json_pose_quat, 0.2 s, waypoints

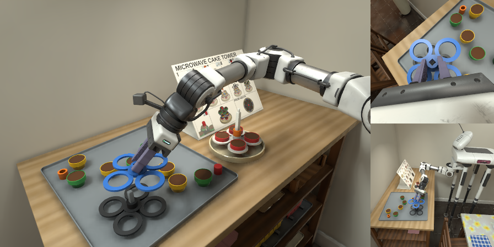R 621 407 140, 32 56 -76, 87 -50 0, 27. Base. Camera 179 615 482, 69 -56 -46, -65 -76 -4
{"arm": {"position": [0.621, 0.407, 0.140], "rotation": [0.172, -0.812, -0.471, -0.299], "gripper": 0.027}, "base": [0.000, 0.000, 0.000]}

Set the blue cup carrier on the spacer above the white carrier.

{"arm": {"position": [0.622, 0.357, 0.164], "rotation": [0.170, -0.814, -0.467, -0.300], "gripper": 0.019}}
